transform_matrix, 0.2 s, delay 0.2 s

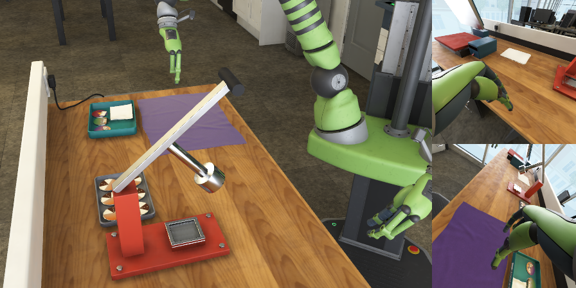R 265 -700 1063, -5 -5 -100, 80 60 -7, 46, tips 16 -2 145, 15 85 144, 6 34 82. L 662 29 1019, 5 -57 -82, -100 -9 0, 6, tips 17 -26 146, 15 -61 144, 6 -34 83. Camera 1420 60 1634, -76 -40 -52, -47 88 0
right matrix: -0.604 0.795 -0.047 0.265 0.797 0.603 -0.046 -0.700 -0.009 -0.065 -0.998 1.063; gripper: 0.046; thumb: 0.016 -0.002 0.145; index: 0.015 0.085 0.144; middle: 0.006 0.034 0.082
left matrix: 0.071 -0.996 0.050 0.662 -0.817 -0.086 -0.570 0.029 0.572 0.000 -0.820 1.019; gripper: 0.006; thumb: 0.017 -0.026 0.146; index: 0.015 -0.061 0.144; middle: 0.006 -0.034 0.083

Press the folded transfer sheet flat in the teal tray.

right matrix: -0.605 0.795 -0.049 0.264 0.796 0.604 -0.040 -0.696 -0.002 -0.063 -0.998 1.064; thumb: 0.015 -0.004 0.144; middle: 0.006 0.033 0.082
left matrix: 0.071 -0.996 0.050 0.662 -0.817 -0.087 -0.570 0.029 0.572 -0.001 -0.820 1.019; thumb: 0.015 -0.020 0.145; middle: 0.006 -0.034 0.082
